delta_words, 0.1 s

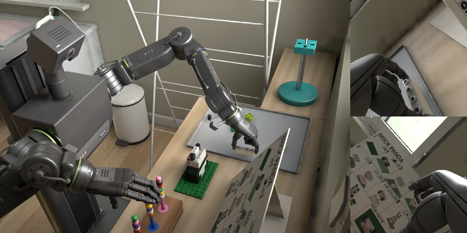R -129 568 460, 34 94 1, 94 -34 3, 81, tips 13 -10 103, 18 89 104, 3 90 105, -11 90 102, -24 88 86. L 174 808 837, 0 100 0, -92 0 39, 40, tips 13 -2 105, 13 -73 105, 5 -36 59, -9 -34 53, -18 -33 48. Base. Camera 854, -5 61 79, 100 8 0

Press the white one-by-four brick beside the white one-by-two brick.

R right 0 L left 1 up 10 tipaway 0 close 15t500485500i501515499m500500497r500500498l501500498 B500500500
